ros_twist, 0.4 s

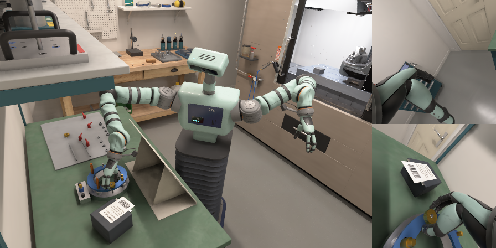R 562 -321 78, -1 0 -100, 99 -17 -1, 36, tips 13 15 105, 20 63 105, 5 64 105. L 329 448 304, 0 0 -100, -91 -42 0, 81, tips 13 10 103, 18 -89 104, 3 -90 105. Base. Camera 1303 157 882, -85 -18 -50, -24 97 5

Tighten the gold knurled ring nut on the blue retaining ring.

right_twist: {linear: {x: -0.001, y: -0.002, z: -0.002}, angular: {x: -0.02, y: -0.01, z: 1.72}}
right_gripper: {position: 0.036}
right_thumb: {thumb_x: 0.000, thumb_y: 0.000, thumb_z: 0.000}
right_index: {index_x: 0.000, index_y: 0.000, index_z: 0.000}
right_middle: {middle_x: 0.000, middle_y: 0.000, middle_z: 0.000}
left_twist: {linear: {x: 0.000, y: 0.000, z: 0.000}, angular: {x: 0.00, y: 0.00, z: 0.00}}
left_gripper: {position: 0.081}
left_thumb: {thumb_x: 0.000, thumb_y: 0.000, thumb_z: 0.000}
left_index: {index_x: 0.000, index_y: 0.000, index_z: 0.000}
left_middle: {middle_x: 0.000, middle_y: 0.000, middle_z: 0.000}
cmd_vel: {linear: {x: 0.000, y: 0.000}, angular: {z: 0.000}}
